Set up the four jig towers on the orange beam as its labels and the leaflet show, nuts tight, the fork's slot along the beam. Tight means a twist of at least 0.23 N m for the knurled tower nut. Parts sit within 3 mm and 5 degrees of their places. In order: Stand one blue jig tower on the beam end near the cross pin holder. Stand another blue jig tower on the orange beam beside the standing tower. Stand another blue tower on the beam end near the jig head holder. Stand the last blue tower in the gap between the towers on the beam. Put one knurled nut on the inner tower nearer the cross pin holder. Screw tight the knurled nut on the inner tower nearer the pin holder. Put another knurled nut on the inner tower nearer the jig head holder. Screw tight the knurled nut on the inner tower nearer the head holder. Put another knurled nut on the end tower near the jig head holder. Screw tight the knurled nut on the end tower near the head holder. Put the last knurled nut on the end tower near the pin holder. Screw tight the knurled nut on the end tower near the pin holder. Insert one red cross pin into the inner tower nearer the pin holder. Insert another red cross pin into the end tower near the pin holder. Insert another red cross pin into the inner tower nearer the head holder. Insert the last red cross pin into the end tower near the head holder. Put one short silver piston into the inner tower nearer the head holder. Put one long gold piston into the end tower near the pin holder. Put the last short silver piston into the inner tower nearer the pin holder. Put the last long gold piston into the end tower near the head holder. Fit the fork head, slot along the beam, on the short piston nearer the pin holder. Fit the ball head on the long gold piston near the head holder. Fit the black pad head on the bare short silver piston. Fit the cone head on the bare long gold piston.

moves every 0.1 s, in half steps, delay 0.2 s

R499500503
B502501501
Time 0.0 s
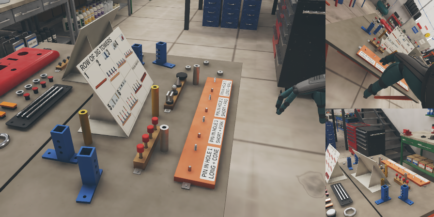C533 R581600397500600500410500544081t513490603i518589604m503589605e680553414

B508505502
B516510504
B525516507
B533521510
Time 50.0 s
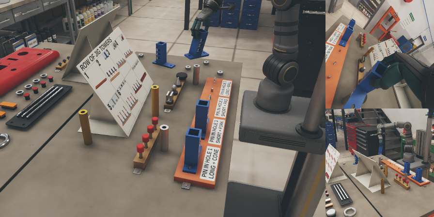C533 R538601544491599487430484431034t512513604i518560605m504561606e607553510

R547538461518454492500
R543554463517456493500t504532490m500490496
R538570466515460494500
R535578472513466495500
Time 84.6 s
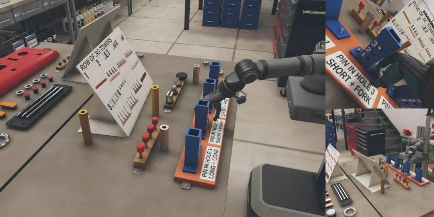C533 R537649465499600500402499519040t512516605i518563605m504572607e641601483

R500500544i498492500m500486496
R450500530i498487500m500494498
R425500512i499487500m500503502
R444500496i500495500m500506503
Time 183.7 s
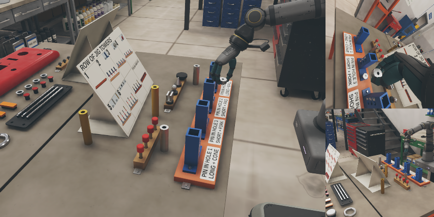C533 R546613466500600500408500461022t512521604i517556606m503555605e643553459

B504526486
B504520489
B503515492
B502509495
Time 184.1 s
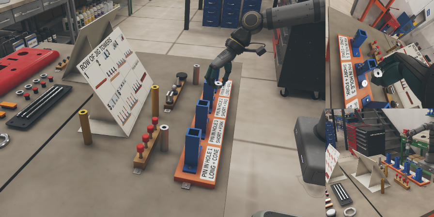C533 R542613460500600500406500465022t512521604i517556606m503555605e639553449

hold
hold
hold
hold
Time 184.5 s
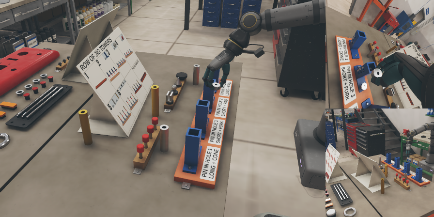C533 R540613459500600500406500466022t512521604i517556606m503555605e638553448

R497502495
R482510469500496500500
R462522436500492500500
R448532412500488500500
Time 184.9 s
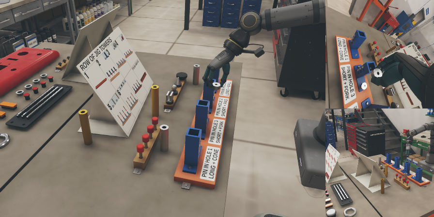C533 R540613459500600500406500466022t512521604i517556606m503555605e637553447

R446542404500486500500
R450558411498488501500
R456574422498488501500t503516495m501496499
R460590433498490501500
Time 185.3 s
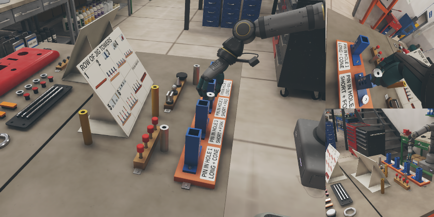C533 R532618445500600500408500460022t512521604i517556606m503555605e628555439

R465596441500492500500
R470592450500494500500
R477584460498494501500e453530472
R483568475
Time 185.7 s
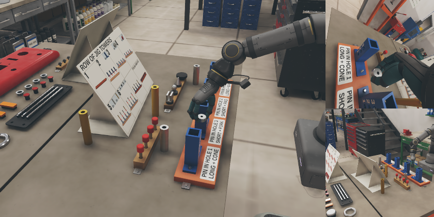C533 R526633434500600500411500455022t514522604i517556606m503555605e619560433

R490554487
R495534496t500513497i500490497
Rt500510497i500491497m501497499
hold
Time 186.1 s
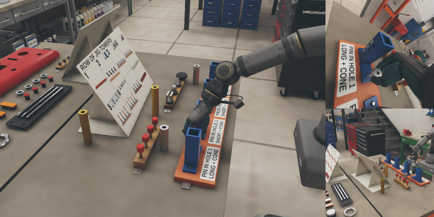C533 R523644429500600499412500453022t514522604i517556606m503555605e613563431

hold
Ri499492498m500497499
hold
hold
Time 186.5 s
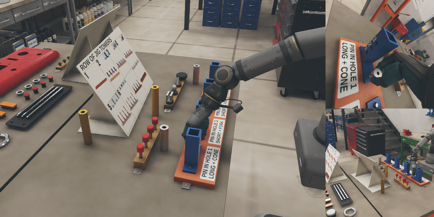C533 R523645429500600499412499453023t513521604i518556605m504555605e613564431

hold
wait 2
R502502499
R502504499502500499500
R502508499
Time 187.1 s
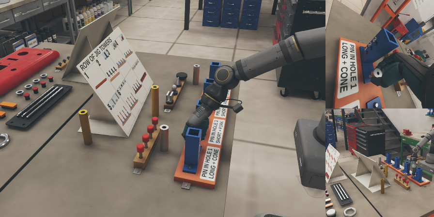C533 R523645429500600499412499453023t513521604i517556605m504555605e613564431

R501512502
R501514502
R501514502500506500500
R501510502500538500500
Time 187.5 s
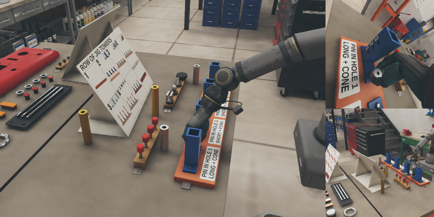C533 R523647429500600500412500453023t513521604i517556605m504555605e612564430

R501506502500574500500
R501502502500602500500e538516408
R501500502500608500500t501512497i500490497
R501494502501582502500t501513497i500489497m500495498
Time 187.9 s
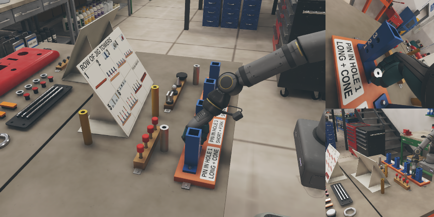C533 R523649429501600499401501483023t513522604i517557606m504556605e615564424

R501494502502546503500t501515496i500488496m500494498
hold
hold
Rt502515496
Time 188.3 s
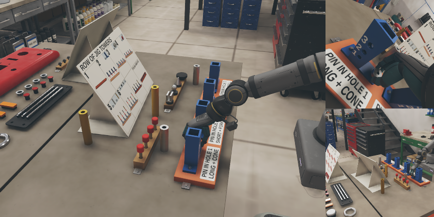C533 R523649429500600500402500518022t512522604i518556605m503556605e619570411

hold
Rt501508498i499494499m500497499
Rt500500499i500500501m500499500
Rt500499500i500501500m500501500
Rt500498500i500501499m500502500
Rt500498500i500502499m500502499
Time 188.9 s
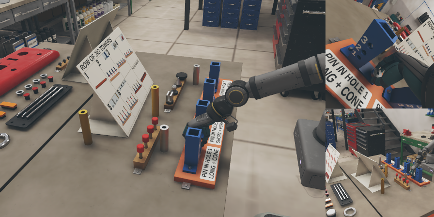C533 R523649429500600500402500519025t512520604i519558606m503557606e619570410

Rt500498500i500502500m500503500
Rt500497500i500504500m500504500
Ri500503500
Rm500503500
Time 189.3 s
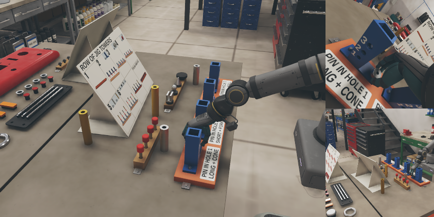C533 R523649429500600500402500519030t512518604i519560605m503560605e619570410

Ri499501500
R500500496t501499501
R498500485
R507502473
R526502466
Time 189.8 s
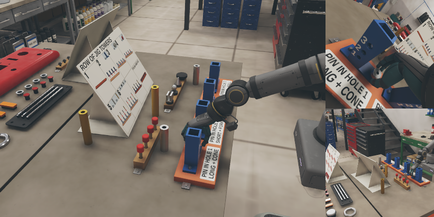C533 R523649428500600500402500519034t512516604i518563605m503563605e619570410

R532502476
R522500498
R512500523m501492499
R509500546m500489498
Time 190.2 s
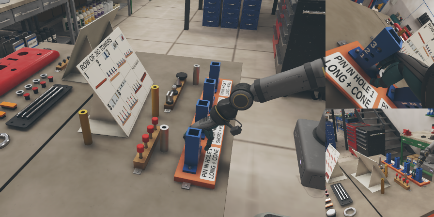C533 R526649424499600500402499519038t513516605i518563605m503571606e623570408

R515502556m499487498
R524502556m499485497
R501502546i498493500m500485497
R450500530i498487499m500493498e451526499
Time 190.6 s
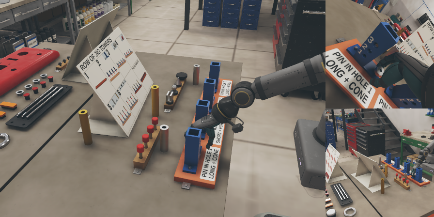C533 R527649429499600500402499518041t513516605i519571606m503567606e622566413

R425500512i499487499m500502501
R444502496i500495499m500506501
R480502477i500501500
R495498461m500503501
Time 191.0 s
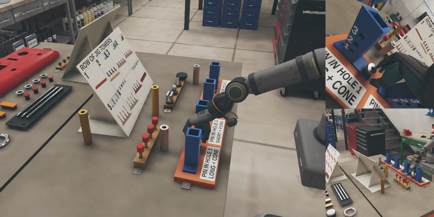C533 R520649434500600500402500519031t513516605i517560605m504558604e615571412

R491500454t503504500i501503501
R479500457t507505500
R500500461t510509500
R544500469t510513499
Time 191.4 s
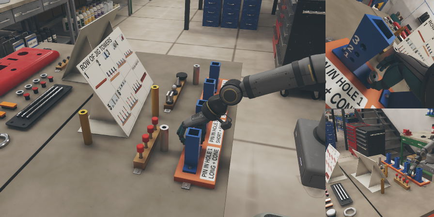C533 R519649429500600500402500519042t505508604i518562605m504562605e615573409

R570500484t506512499
R558498503t500502500
R527500526t497498501
R511500547
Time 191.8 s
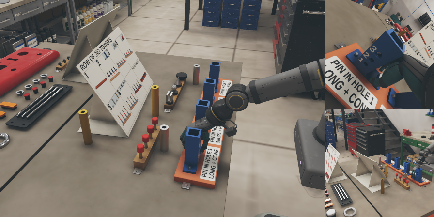C533 R525649423499600500402499519032t516520604i518563606m504565606e622570408

R516502558t498497500m499491498
R523500558m498487498
R501500548i498494499m499486497
R449500532i497487499e452528498
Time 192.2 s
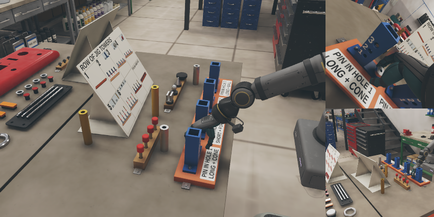C533 R527649429499600500402499518041t513516605i520571606m504569606e622566413

R425500512i498487498m500501500e440546485
R445502493i499495499m500504501e461538481
R479502476i500501500e492520482
R495498461t501502500e506512478
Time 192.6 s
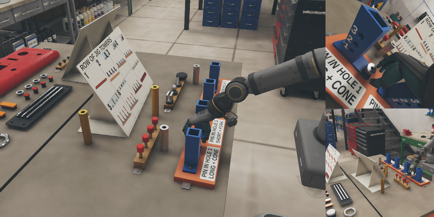C533 R520649434500600500402500519032t513516605i517560605m503559604e615571412

R491500454t503504500
R481500456t507505500
R500500461t510509500
R544500469t509514499
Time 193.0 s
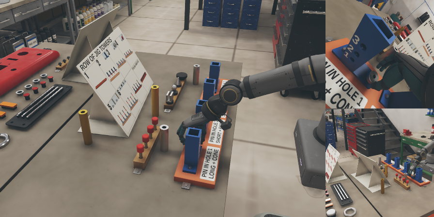C533 R519649429500600500402500519042t506508604i517562605m503562605e615573409

R570500484
R559498505t499501500
R528500528
R511502547t497497501
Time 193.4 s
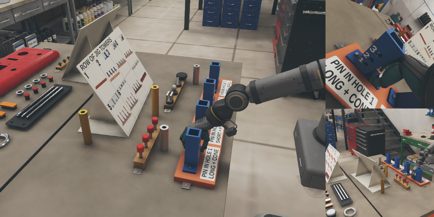C533 R525649423499600500402499519032t516519604i517562605m503565606e622570408

R514502559m499491499
R523502558m499487498
R501502548m499486498
R451500531i499488500m499493499
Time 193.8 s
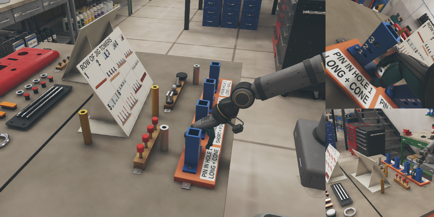C533 R526649429499600500402499518041t513516605i519571606m504568606e622566413

R425500512i500488499m500501500
R445502493i500495500m500504501
R481502483i500501500e489520481
Re504508484
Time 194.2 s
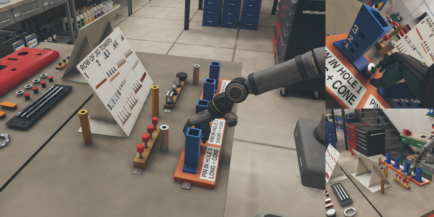C533 R520649434500600500402500519031t513516605i518560605m503560605e615570414

Rt504503500
hold
Rt507503500
Rt508503500
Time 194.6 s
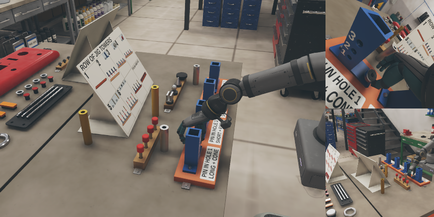C533 R520649432500600500402500519035t508514604i518562605m503562605e615571412

R500500496500502500500t509503500
R495500480t510504500
R490500464t511504500
R483500456
R483500459t513510499
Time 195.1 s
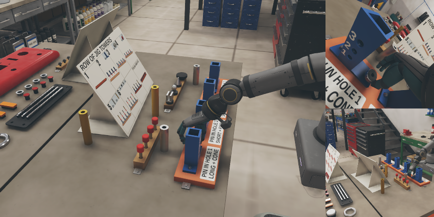C533 R520649431500600501402500519038t508512604i518562605m503562605e615572410

R521500469t509513499
R565500476t501506499
R570498493t495499500
R541498515t493497501
